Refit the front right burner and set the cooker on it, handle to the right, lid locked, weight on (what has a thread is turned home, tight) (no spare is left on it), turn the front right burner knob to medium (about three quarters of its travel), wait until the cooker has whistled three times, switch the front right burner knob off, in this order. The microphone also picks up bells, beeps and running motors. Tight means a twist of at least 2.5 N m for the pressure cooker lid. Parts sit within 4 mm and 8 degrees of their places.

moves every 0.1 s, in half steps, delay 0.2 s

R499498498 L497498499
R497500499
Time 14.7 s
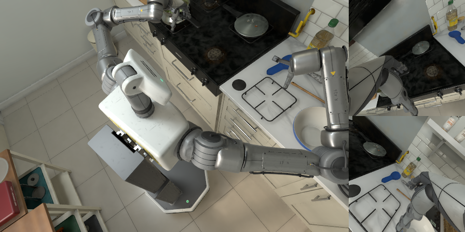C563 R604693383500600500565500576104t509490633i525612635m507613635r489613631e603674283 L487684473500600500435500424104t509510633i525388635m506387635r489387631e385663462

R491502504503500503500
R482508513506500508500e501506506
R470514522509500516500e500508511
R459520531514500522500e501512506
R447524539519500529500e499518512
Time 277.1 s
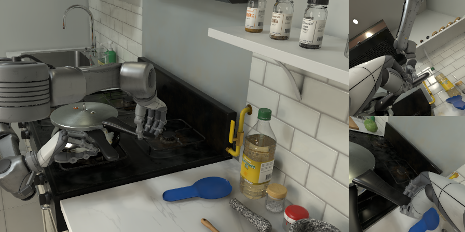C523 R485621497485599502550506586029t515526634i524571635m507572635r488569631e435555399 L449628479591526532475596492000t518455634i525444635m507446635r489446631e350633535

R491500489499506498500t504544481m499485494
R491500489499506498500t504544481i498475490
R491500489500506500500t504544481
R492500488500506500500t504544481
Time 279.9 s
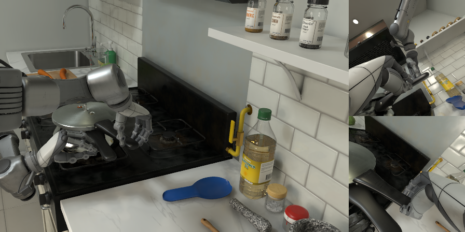C523 R474621484486599507573505569029t515527634i524572635m506572635r488569631e430552381 L448628479591526532475596492000t518456634i525445635m506447634r489447630e350633535

R486498493500504500500t501543482 Lt500496499
R486498493500504500500t501543482 Lt500496499
R486498493500506500500t501543482 Lt500496499
R485498491500506500500t500543482 Lt500496499
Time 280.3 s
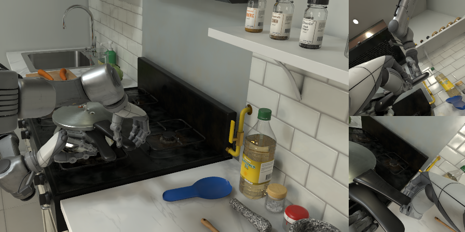C523 R472621482487599507575505566029t515527634i524572635m506572635r488569631e429553379 L448628479591526532475596492000t518456634i525445635m506448634r489447630e350633535

R483498492500504500500t500543482 Lm500499501
R484498494500504500500t500543482
R484498494500506500500t500543482r501492497
R484498494500506500500t500543482
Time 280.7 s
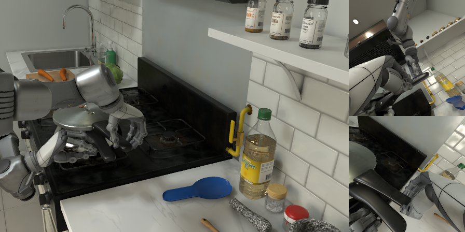C523 R470621480487599508578505562029t515527634i524572635m506572635r488569631e428553377 L448628478591526532475596492000t518456634i525445635m506448634r489447630e350633535

R484498494500504500500t500543482
R484498494500504500500t500543482
R484498494499504498500t500543482
R484498494499506498500t499543482
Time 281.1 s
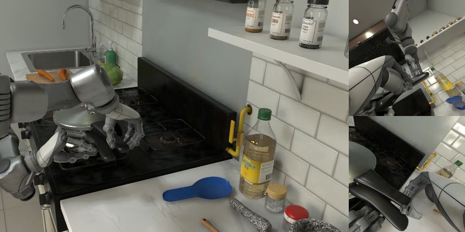C523 R468621479488599508581505559029t515527634i524572635m506573635r489569631e427553375 L448628478591526532475596491000t517456634i525445635m506448634r489447630e350634535

R482498495500506500500t499543482
R481498493500504500500t499542482
R481498493500504500500t499542482
R482498495500504500500t499542482
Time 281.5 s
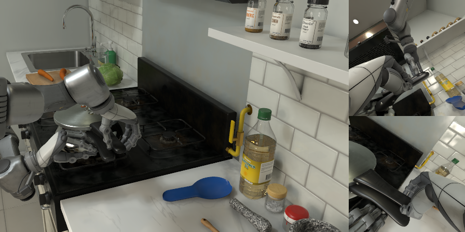C523 R466621478488599509583505556029t515527634i524572635m506573635r489569631e427553374 L448628478591526532475596491000t517456634i525445635m506448634r489447630e350634535

R482498495500504500500t499542482
R482498495500504500500t499542482
R482498495500504500500t499542482
R481498496500504500500t498542482
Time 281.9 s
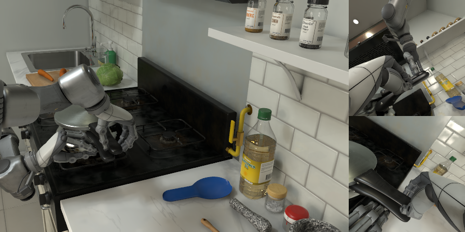C523 R464621476489599509585505552029t515527634i524572635m506573635r489569631e426553372 L448628478591526531475597491000t517456635i525445635m506448634r489447630e350634535

R481498496500504500500t498542482m500484493
R482498495500504500500t498542482
R481498496500504500500t498542482
R481498496500504500500t498542482
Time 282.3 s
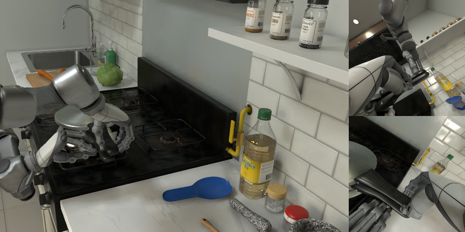C523 R462621475489599510587505549029t515527634i524573635m506573635r489569631e425554371 L448628478591526531475597491000t517456635i525445635m506448634r489447630e350634535

R481498496500504500500t498542482
R481498496500504500500t498542482 Lt501497499
R481498496500504500500t498542482
R481498496498504501500t497542482
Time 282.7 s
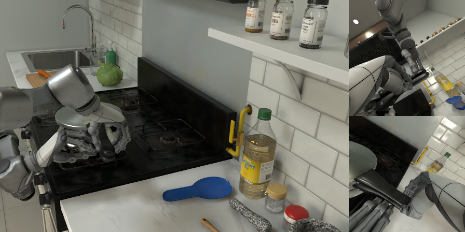C523 R460621474489599511589505545029t515527634i524573635m506573635r489569631e425554370 L448628478591526531475597491000t517456635i525445635m506448634r489447630e350634535

R497498502500500500500t497541482 L497498502500500500500
R500498504500494500500t497541482
Rt497542482
Rt497542482
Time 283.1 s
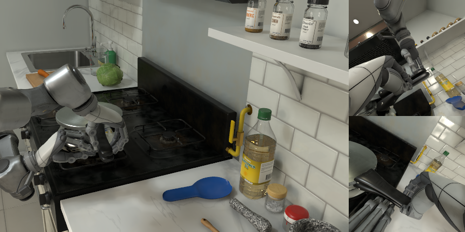C523 R459621474489599511590505544029t515527634i524573635m506573635r489569631e425554370 L448628478591526531475597491000t517456634i525445635m506447635r488445631e350634535

Rt497542482 L498498501
Rt497542482
Rt497542482
R496498500499496498500t497542482 L497498499500498500500
R496498500499494498500t497542482 L499498498500494500500e511492488
R498498501500492500500t496542482 L498498497500492500500e516488485
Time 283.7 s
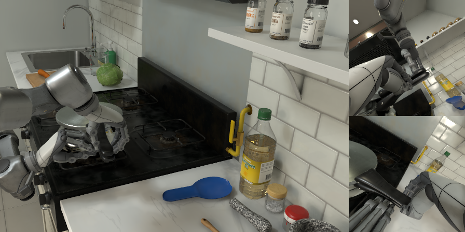C523 R460621474489599510589505544029t515527634i524573635m506573635r489569631e425554370 L448628478591526532475596491000t517456634i525445635m506447635r488445631e350634534

R498498501500492500500t496542482 L498496497500492500500e514488484
R498498501t496542482r500493498 L499496498500492500500e513490482
R500498500499494498500t496542482 L498498497500492500500e513490482
R500498500499492498500t496542482 L497498495500492500500e514488481
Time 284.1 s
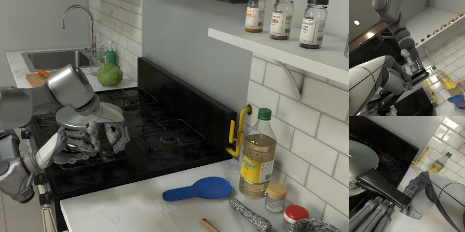C523 R460621474489599510588505547029t515527634i524573635m506572635r489568631e425554370 L448628478589526537476596490000t517456634i525445635m506446635r488445631e352631531

R500498500500492500500t496542482 L498498497500492500500e514488481
R500498500500492500500t496542482 L498498497500492500500e513490482
R500498500500492500500t496542482 L498498497500492500500e511490481
R499498498501490497500t495542482 L499496498500494500500e509492485
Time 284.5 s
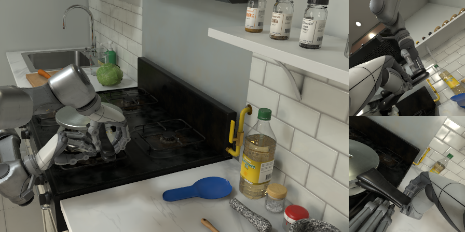C523 R460621474488599509587506550029t515527634i524573635m506572635r488568631e425553370 L448628477587526542476596489000t517456634i525445635m506446635r488445631e355629528

R497498499t495542482 Le505496492
R499498498500492500500t495542482
R499498498500490500500t495542482
R499498498t495542482
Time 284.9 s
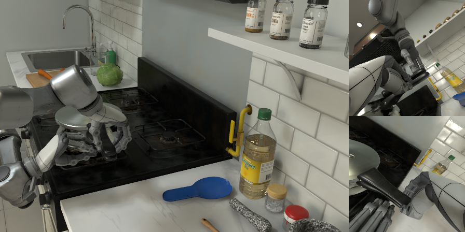C523 R461621475488599509585505552029t515527634i524573635m506572635r488568631e425553370 L449628477585526545477596488000t517456634i525445635m506446635r488445631e356628527

Rt495542482
Rt495542482
Rt494542482
Rt494542482
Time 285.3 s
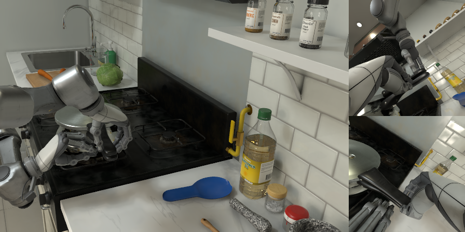C523 R461621475488599509584505554029t515527634i524573635m506572635r488568631e425553370 L449628477585526545477596488000t517456634i525445635m506446635r488445631e356628527

Rt494542482
Rt494542482
Rt494542482
Rt494542482
R496498498499494498500t494542482
R495498496499492498500t494542482
Rt494542482
R495498496500492500500t494541482m500484494
R494498494500492500500t494541482
R494498494499490498500t494541482i499472490
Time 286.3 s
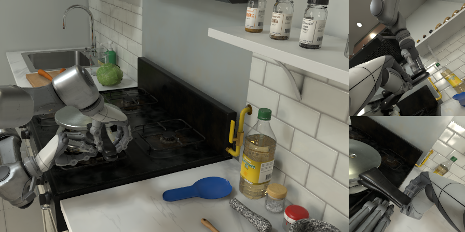C523 R461621474488599509583505556029t515527634i524574635m506572635r488568631e424553370 L449628477585526545477596488000t517456634i525445635m506446635r488445631e356628527

R494498494t494541482
R494500494500492500500t494541482
R492500495500492500500t494541482r500494498
Rt494540482
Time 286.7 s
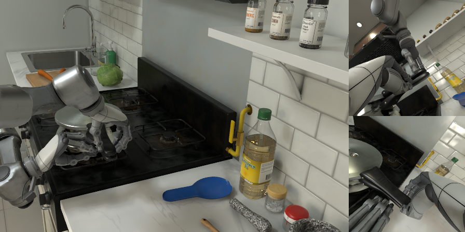C523 R461621474488599508582505558029t515528633i527574636m506573636r488567631e424553369 L449628477585526545477596488000t517456634i525445635m506446635r488445631e356628526

R491500501t494538484i495472490m500485494
R491500501t494539483m500484494
R490500499t494539483
Rt494540482i493473490m499485494r500499500
